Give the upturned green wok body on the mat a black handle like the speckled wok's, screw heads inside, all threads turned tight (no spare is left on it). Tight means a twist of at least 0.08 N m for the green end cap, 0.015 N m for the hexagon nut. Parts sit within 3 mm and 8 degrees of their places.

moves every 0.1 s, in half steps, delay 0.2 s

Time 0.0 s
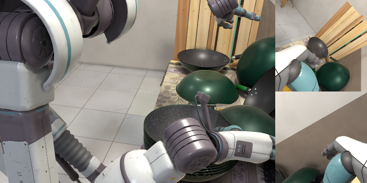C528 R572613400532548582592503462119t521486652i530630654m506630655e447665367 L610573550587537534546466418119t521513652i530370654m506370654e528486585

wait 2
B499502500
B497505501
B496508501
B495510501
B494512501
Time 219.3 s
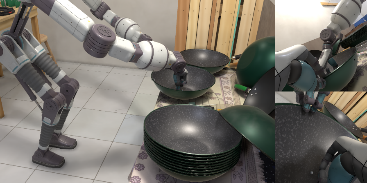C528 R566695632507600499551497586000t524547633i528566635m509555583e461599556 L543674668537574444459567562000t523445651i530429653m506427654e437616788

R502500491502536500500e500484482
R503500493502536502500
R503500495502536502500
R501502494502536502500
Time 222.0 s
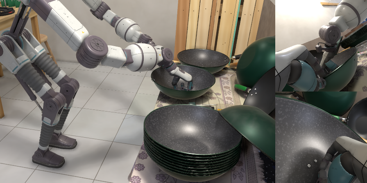C528 R569698625501600500598499480000t524547633i528566635m509555583e452614563 L543674668537574444459567562000t523445651i530428653m506427654e437616788

R500502500
R500502500
hold
R500502500
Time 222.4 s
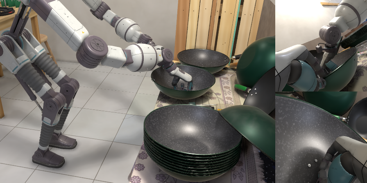C528 R569698625501600500598499480000t524547633i528566635m509555583e452614563 L543674668537574444459567562000t523445651i530429653m506427654e437616788

R500502500
R500502500
R500502500e504494499
R500502500
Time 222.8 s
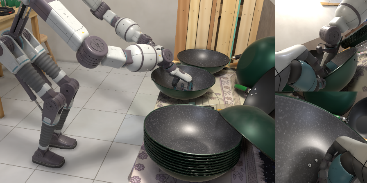C528 R569699625501600500598499480000t524547633i528566635m509555583e452615563 L543674668537574444459567562000t523445651i530429653m506427654e437616788

R500504500
R500504500
R500500500
hold
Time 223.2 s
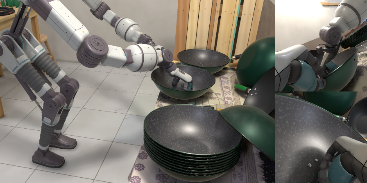C528 R569699625501600500598499480000t524547633i528566635m509555583e453614563 L543674668537574444459567562000t523445651i530429653m506427654e437616788

hold
L500500500
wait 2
Rt500501500i500499500
R500500500t500501500i500499500
Rt500499500i500501500
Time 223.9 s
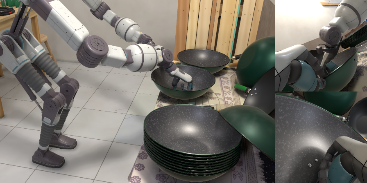C528 R569699625501600500598499480000t524547633i528566635m509555583e453614563 L543674668537574444459567562000t523445651i530428653m506427654e437616788

hold
R500500500t500498500i500502500
Rt500498500i500502500
Rt500495500i499505500
